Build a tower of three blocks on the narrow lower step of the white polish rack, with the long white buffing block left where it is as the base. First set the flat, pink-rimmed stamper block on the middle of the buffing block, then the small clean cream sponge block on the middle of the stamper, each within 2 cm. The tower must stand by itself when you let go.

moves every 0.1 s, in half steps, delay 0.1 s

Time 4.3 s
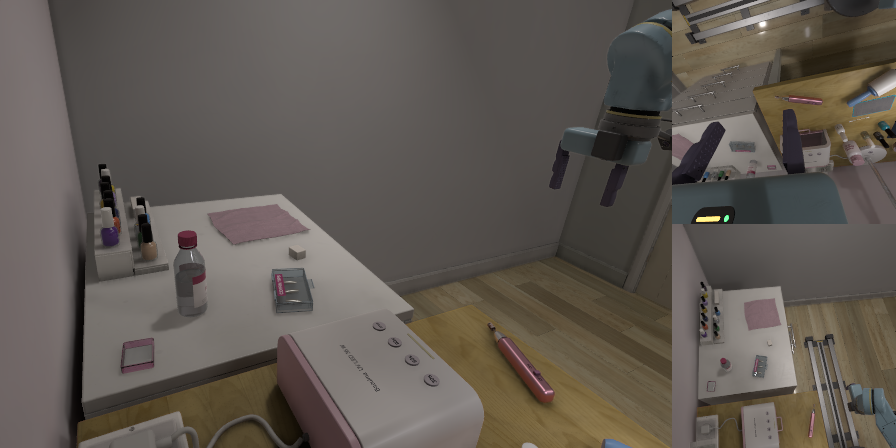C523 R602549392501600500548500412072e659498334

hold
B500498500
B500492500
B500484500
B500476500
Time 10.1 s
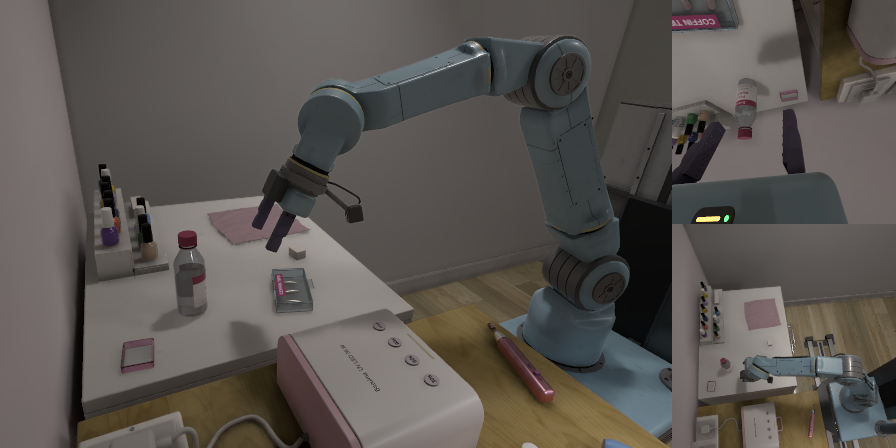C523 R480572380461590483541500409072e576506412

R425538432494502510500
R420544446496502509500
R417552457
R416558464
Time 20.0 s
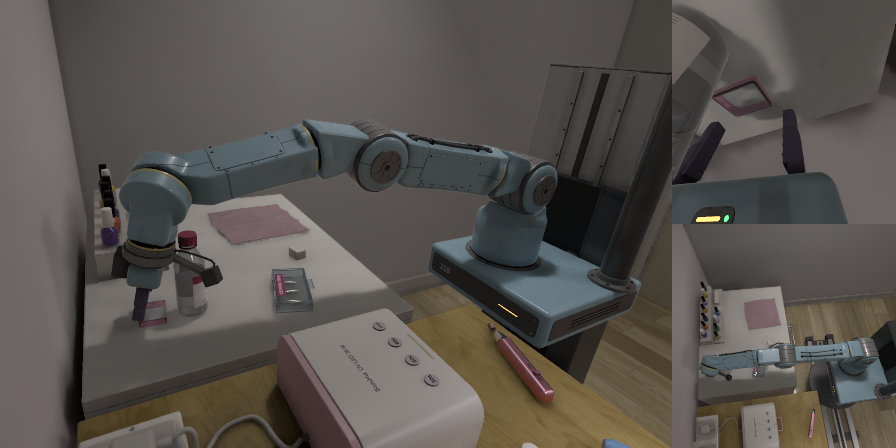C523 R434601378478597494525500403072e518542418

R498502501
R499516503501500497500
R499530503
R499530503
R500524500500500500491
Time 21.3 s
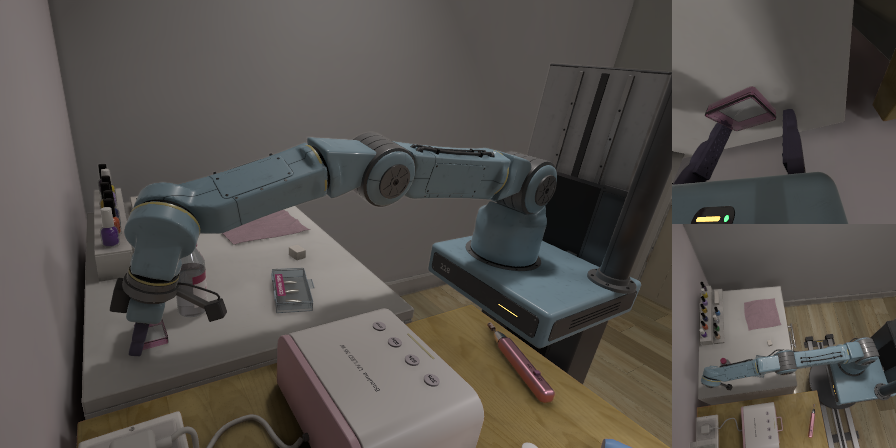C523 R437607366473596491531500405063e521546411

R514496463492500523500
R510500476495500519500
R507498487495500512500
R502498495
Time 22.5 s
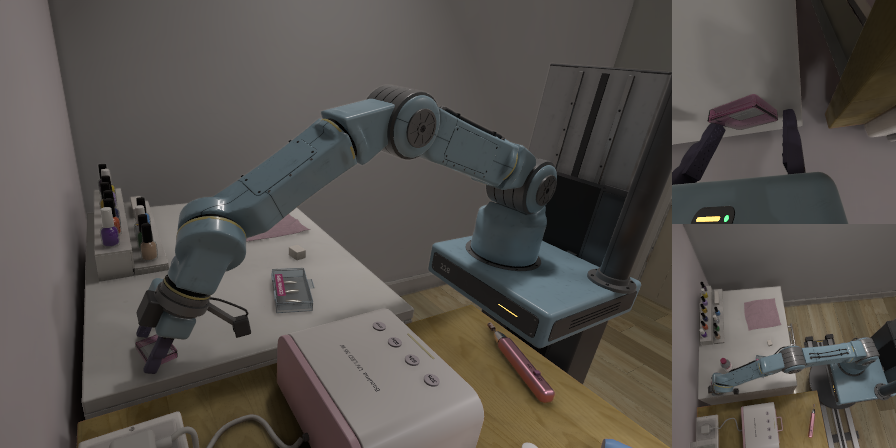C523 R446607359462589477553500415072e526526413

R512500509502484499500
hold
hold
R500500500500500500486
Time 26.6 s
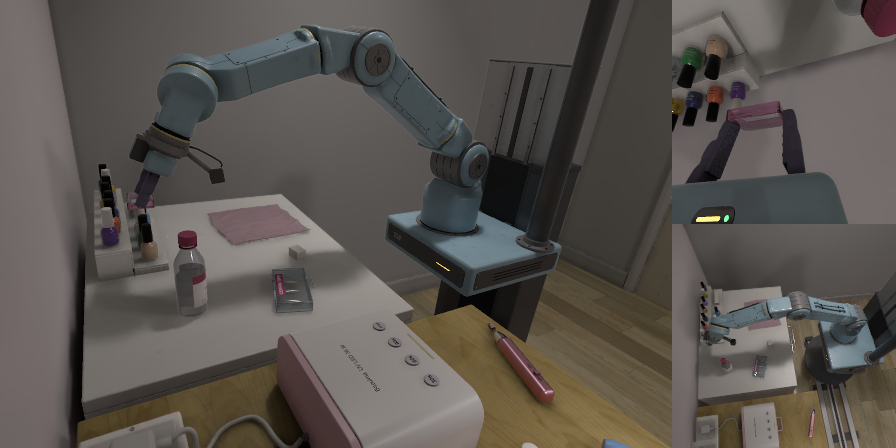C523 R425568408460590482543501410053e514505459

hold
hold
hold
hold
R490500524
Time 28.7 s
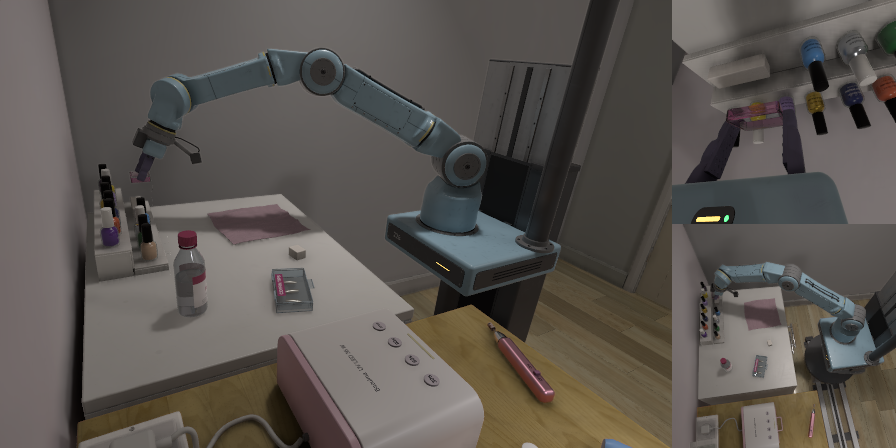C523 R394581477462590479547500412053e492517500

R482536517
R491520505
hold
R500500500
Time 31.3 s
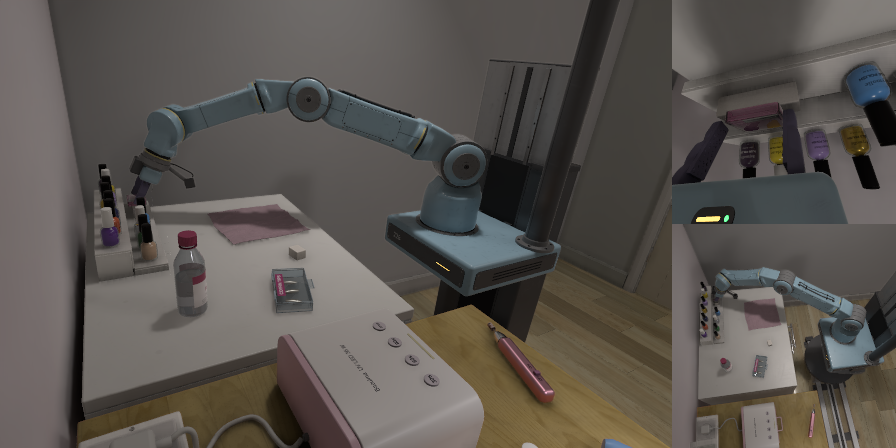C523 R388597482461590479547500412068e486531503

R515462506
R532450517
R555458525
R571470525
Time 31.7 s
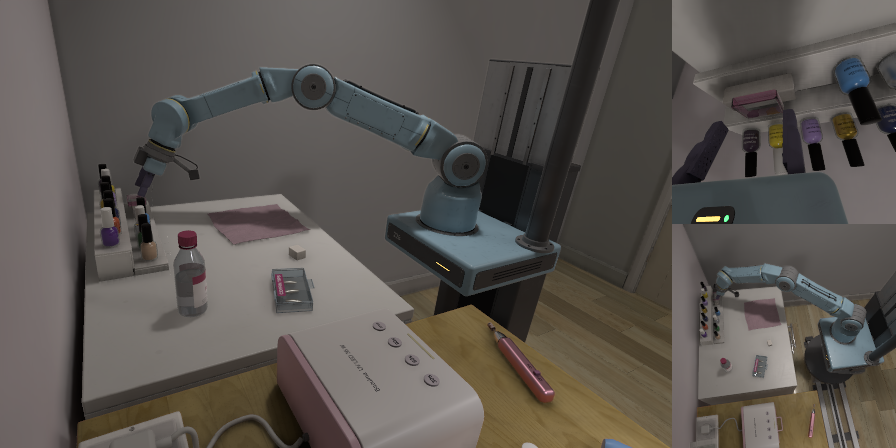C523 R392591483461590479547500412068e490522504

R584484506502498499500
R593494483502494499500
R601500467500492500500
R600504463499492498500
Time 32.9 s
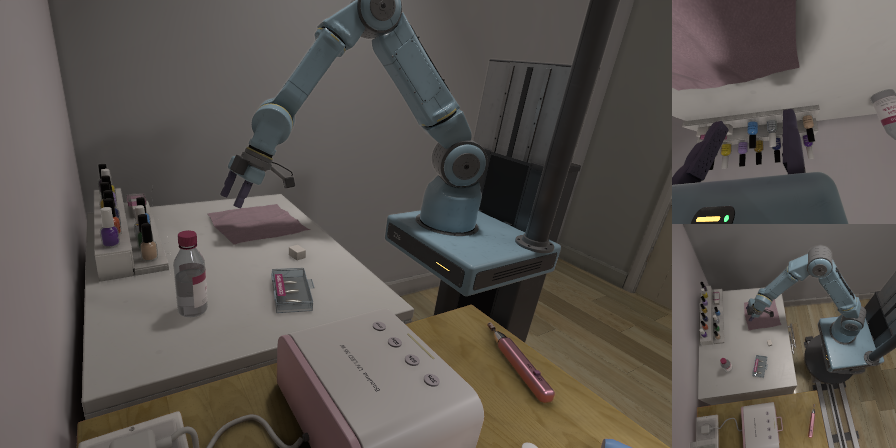C523 R454588464464589474559500419068e522481501

R596514454500492500500
R597518453499492498500
R592522456501494497500
R585526460502496499500
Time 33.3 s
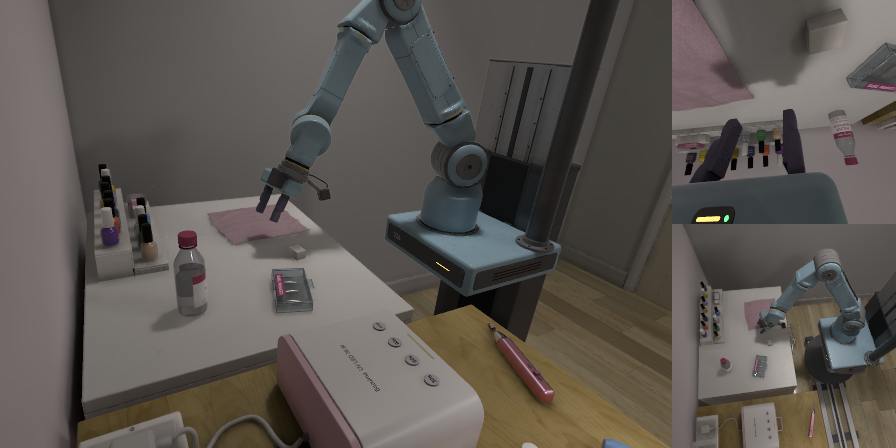C523 R475591453466589471564500423050e529477495

R568526469
R543522483
R523514492
hold
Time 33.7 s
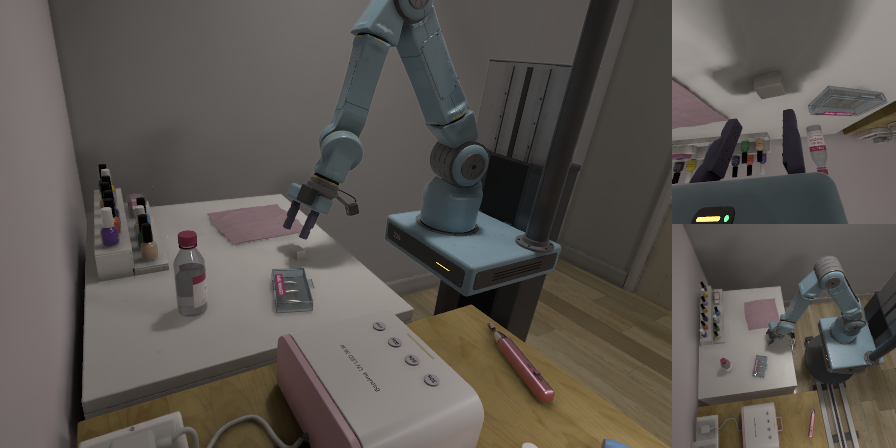C523 R490596447466590471565500424050e532476486

hold
hold
hold
hold
R496514497
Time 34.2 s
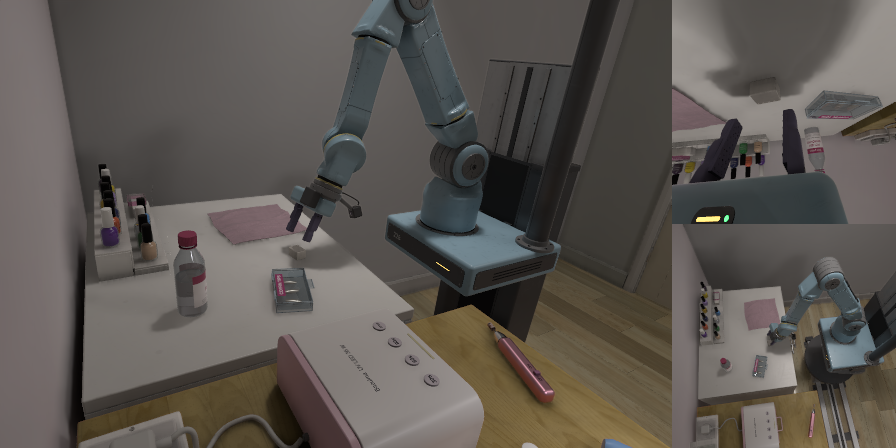C523 R491597446466590471565500424050e532476485

R494530494
R494536494
R496534497
R497526499
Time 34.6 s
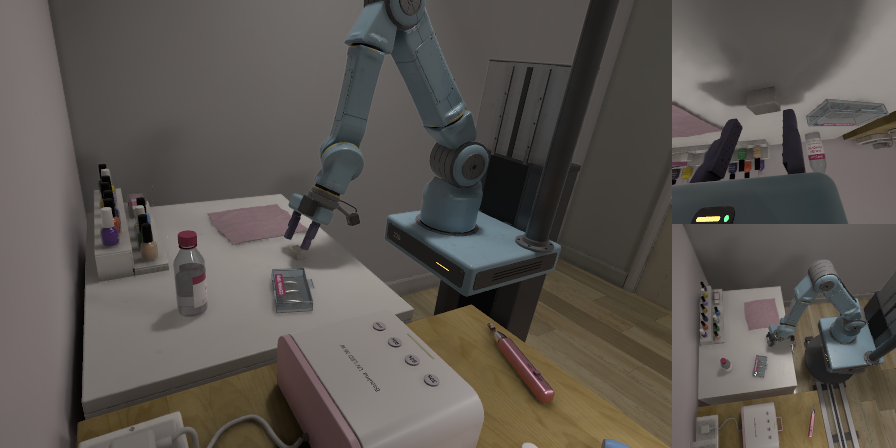C523 R490603445466590471565500424050e526481483

R498518501500500500484
R499510503
R497504504
R497500504
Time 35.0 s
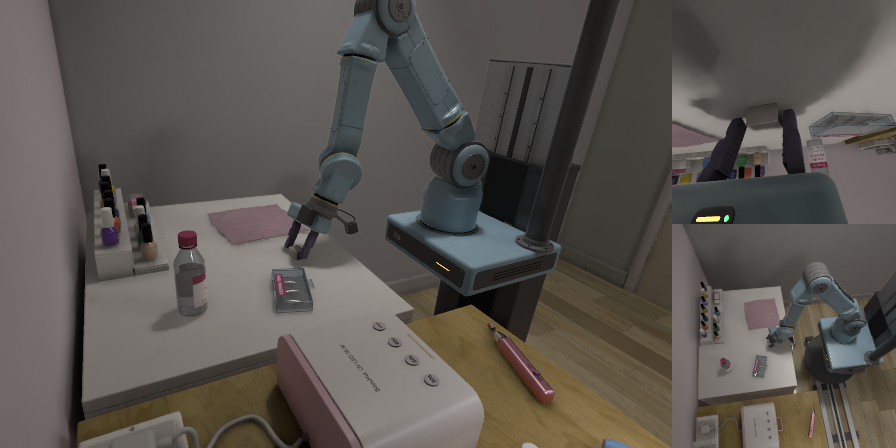C523 R490606446466590471565500424039e524483482

hold
hold
R500500500500500500494
hold
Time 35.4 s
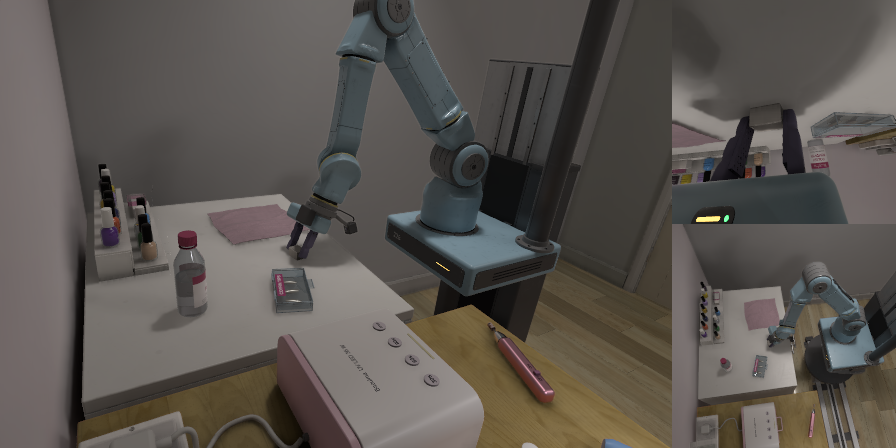C523 R490606446466590471565500424034e523483483

hold
hold
R500496500
R498478501
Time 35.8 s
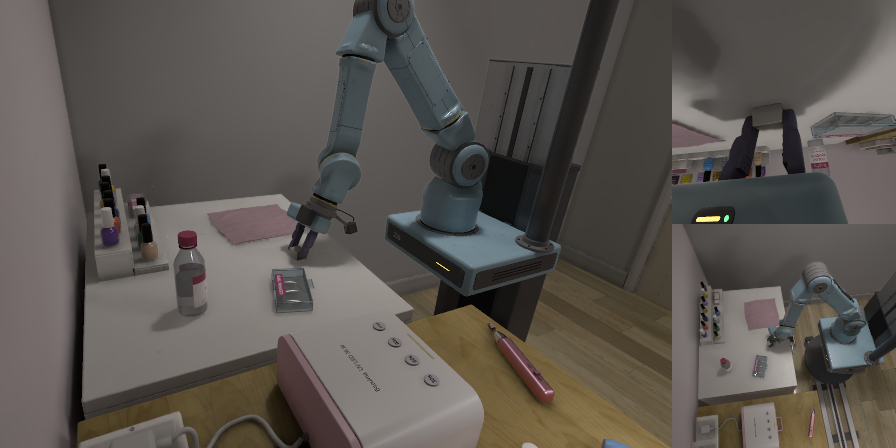C523 R490606446466590471565500424028e523483483

R495458503
R482444508
R470440512
R468454513
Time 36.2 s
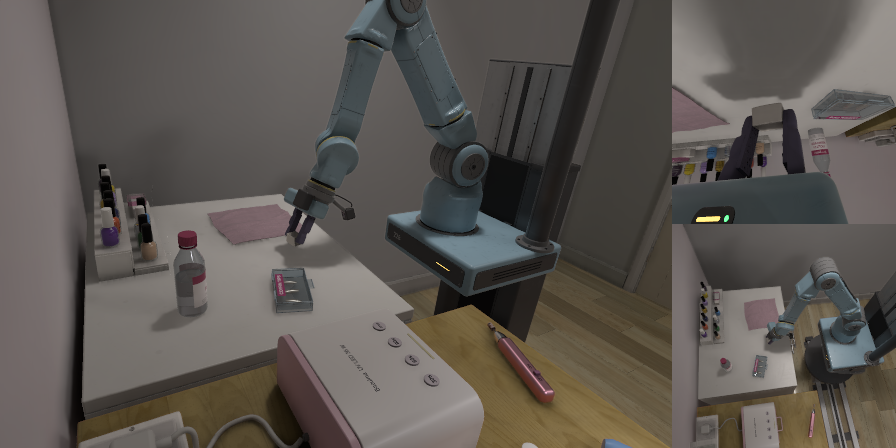C523 R487597447466590471565500424028e529478486

R474474510
R485488506
R495496503
hold
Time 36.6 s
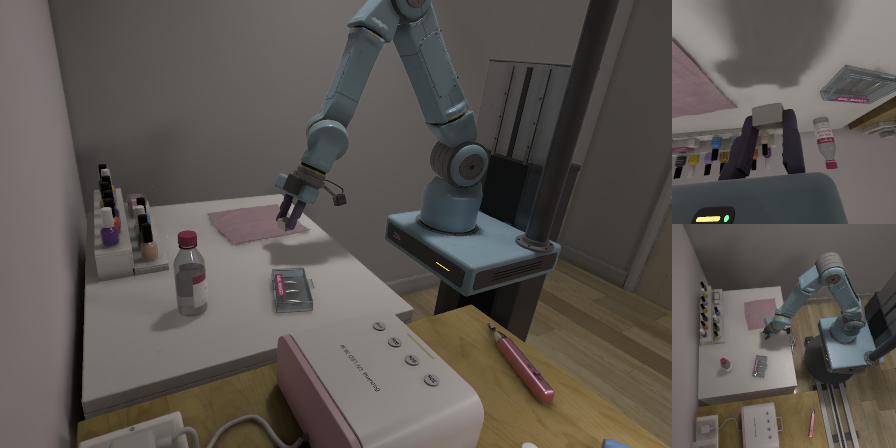C523 R482591449466590471565500424028e532475490

hold
R477498513
R451494527500502500500
R426492539499504498500
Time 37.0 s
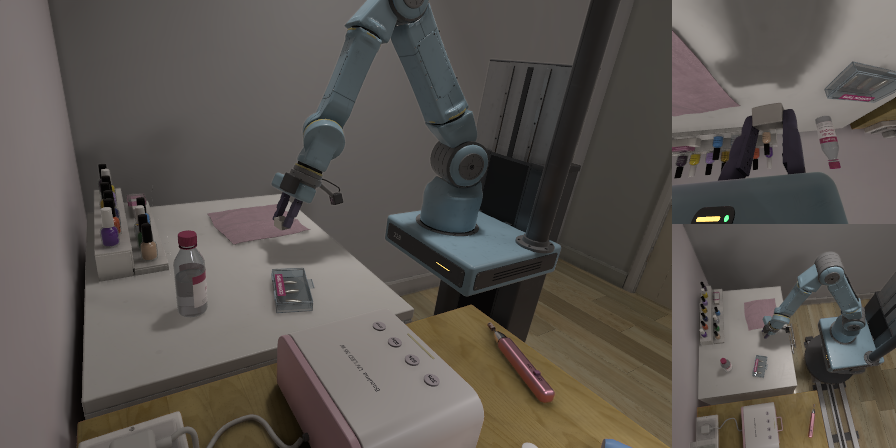C523 R479591451466590472565500424028e531476492

R415490545500506500500
R406492550500508500500
R407490547500508500500
R405490548500508500500
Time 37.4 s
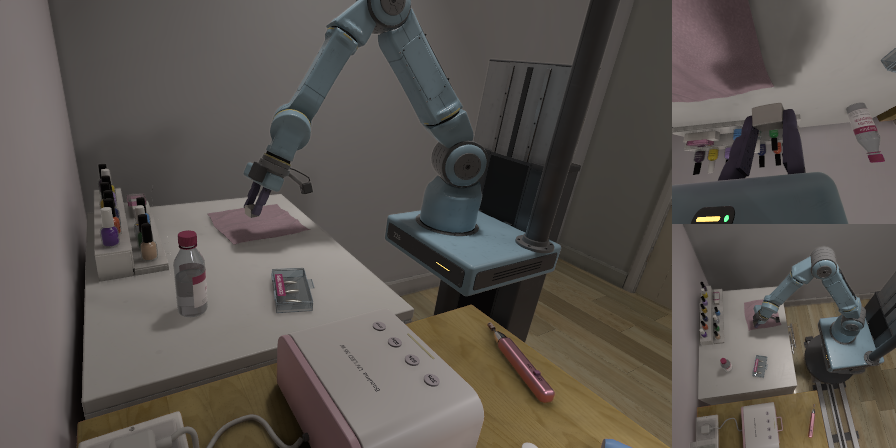C523 R460589461466590473561500421028e524479499

R406490545500508500500
R406492545498506501500
R407492542498506501500
R403490544500508500500
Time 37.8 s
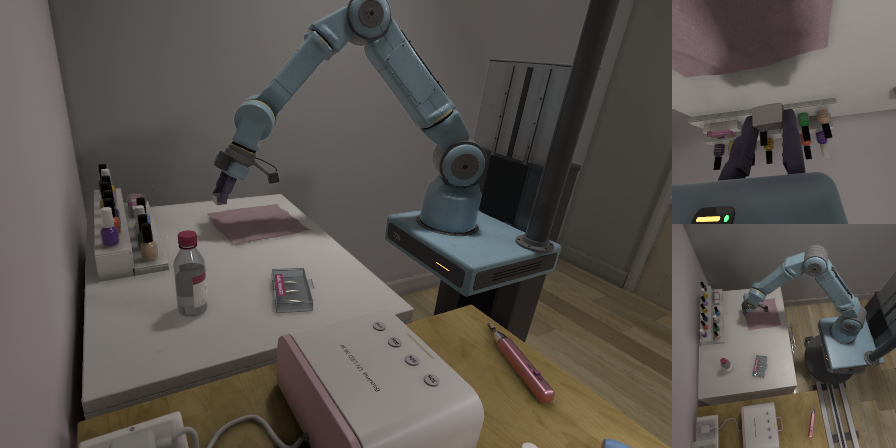C523 R439587471464590474557499418028e516486506

R403492540500508500500
R402492538501508502500
R403494535501508502500
R402494529500508500500
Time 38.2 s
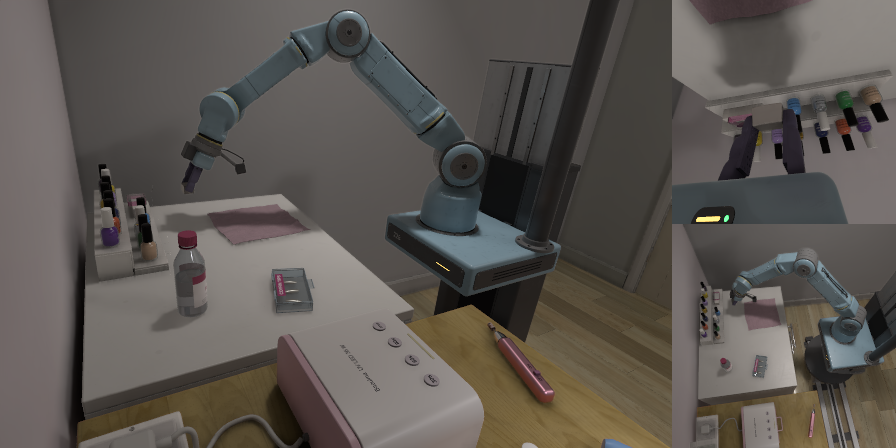C523 R417585480463590477552500415028e506496509

R401496528500508500500
R413496516
R422498509499502503500
R431500504499502503500
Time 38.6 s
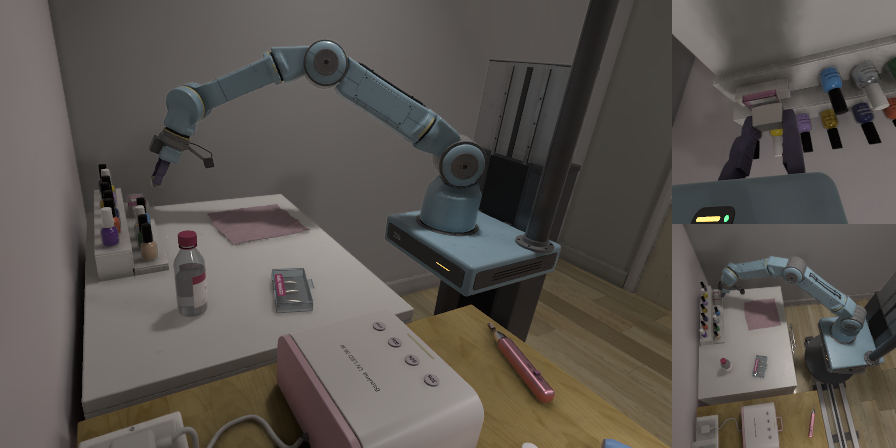C523 R397585485462590479548499413028e495512508

R448502497
R464500493
hold
hold
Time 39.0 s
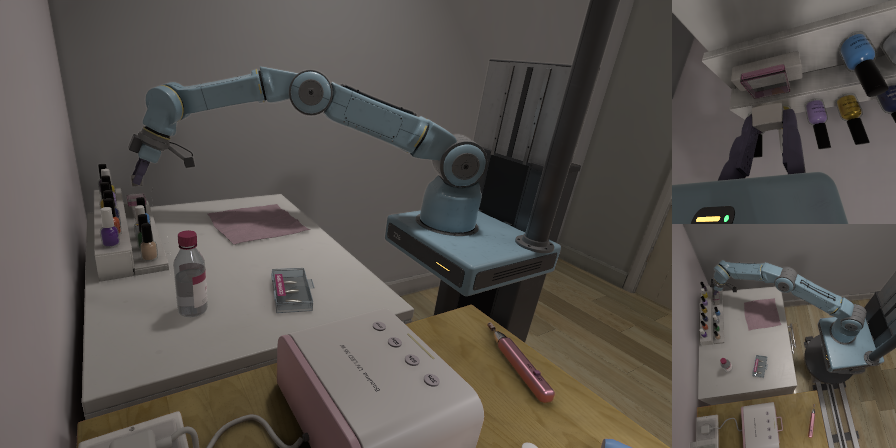C523 R387585485462590479548500412028e487528505

R500498500
hold
hold
hold
R497512499
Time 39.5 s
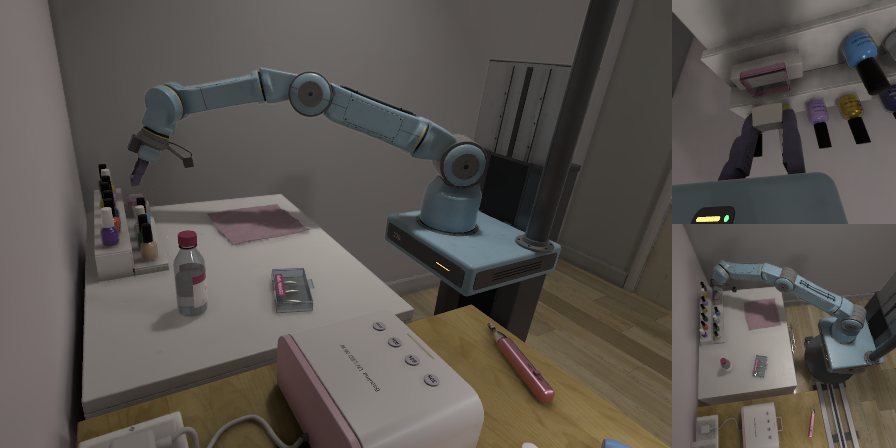C523 R387585485461590479548500412028e487529504

R497524499
R497530499
R500524500
R500520500
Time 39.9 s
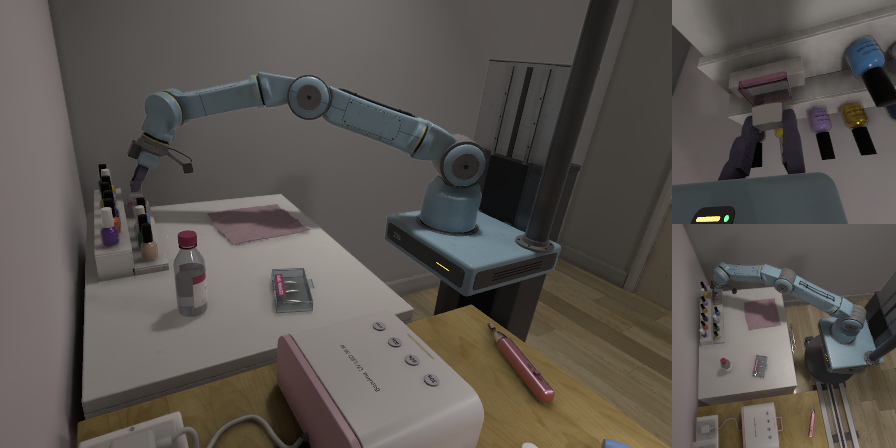C523 R386590485461590479548500412028e486531504

R500516500
hold
R500502500
hold
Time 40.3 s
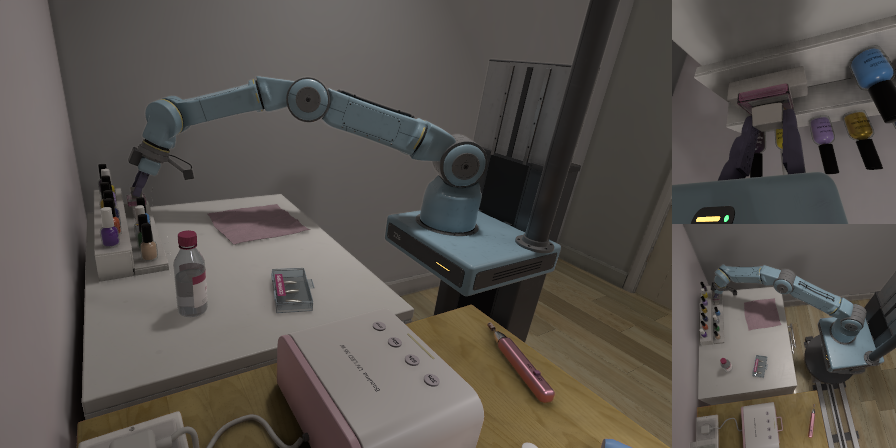C523 R386593485461590479548500412028e486532505

hold
R500500500502500499515
hold
hold
hold
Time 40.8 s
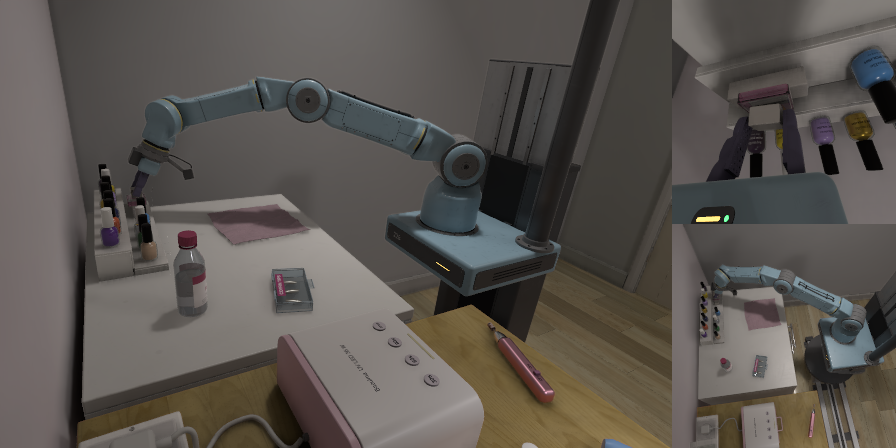C523 R386593485462590479548500412043e486532504

R501500497
R502498495
R507488496
R515470503
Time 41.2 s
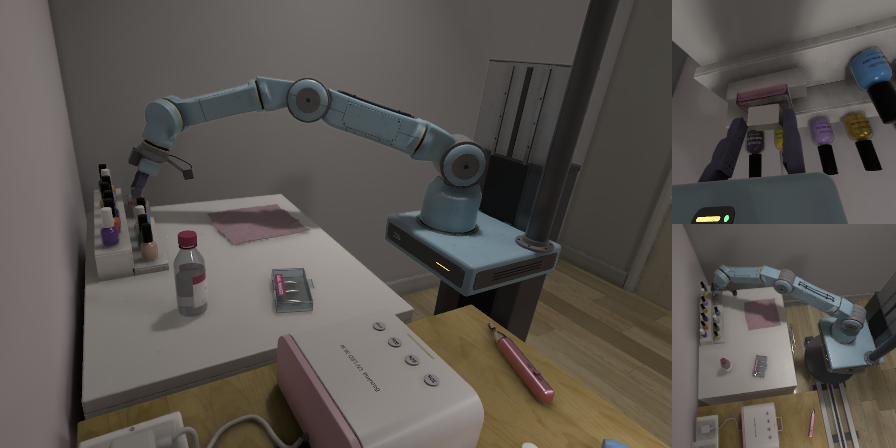C523 R387593484462590479548500412043e486532504

R529456511
R549450518
R565452526
R572460526
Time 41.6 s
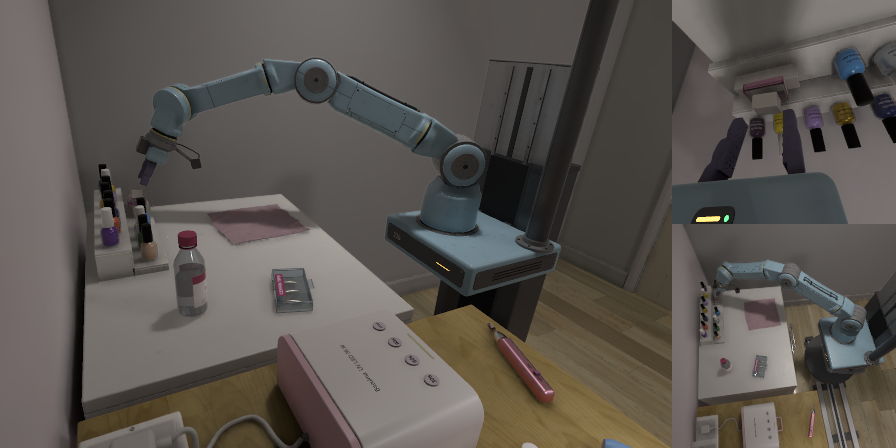C523 R393585486462590479548500412043e491518507

R563474522
R545484516
R529492511
hold
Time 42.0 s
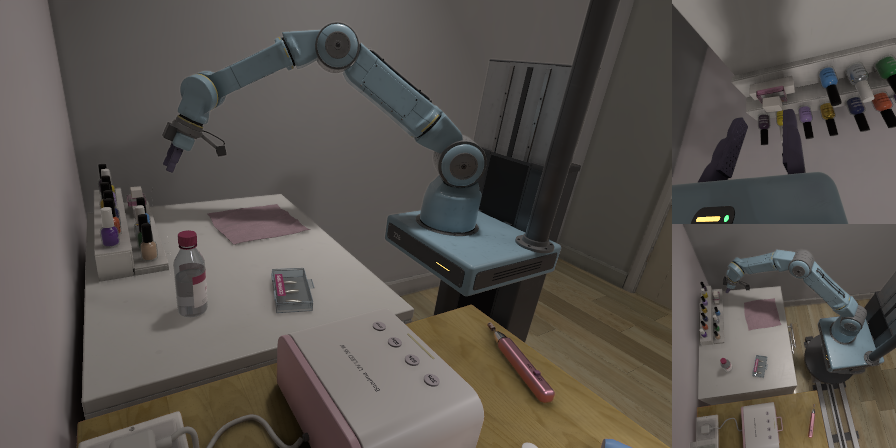C523 R406578491461590479548500412043e502501512

hold
R500502500
hold
hold
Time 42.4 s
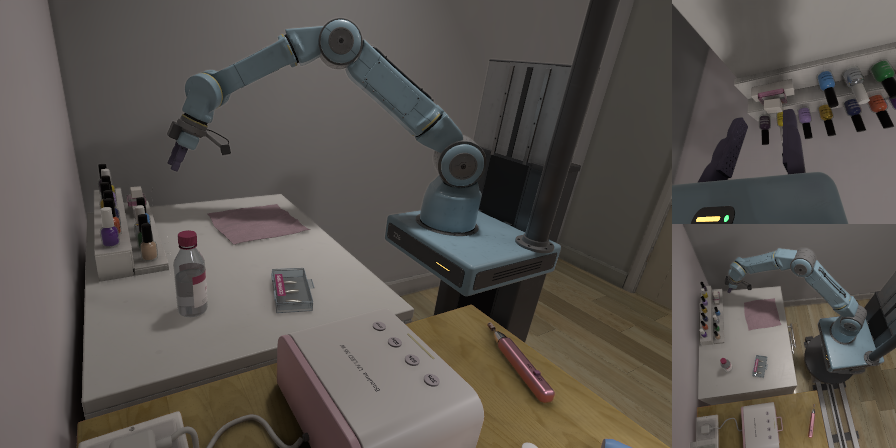C523 R408577492462590479548500412043e503500512

hold
hold
hold
hold
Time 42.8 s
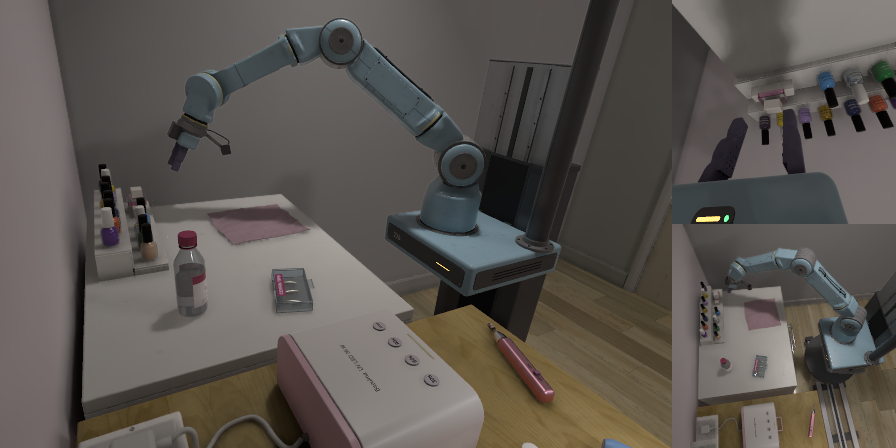C523 R408577492462590479548500412043e503500512

hold
hold
hold
hold
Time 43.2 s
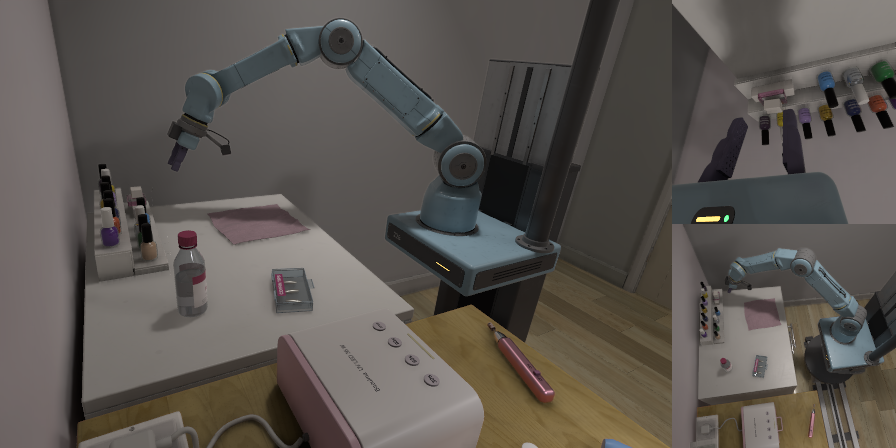C523 R408577492462590479548500412043e503500512

done
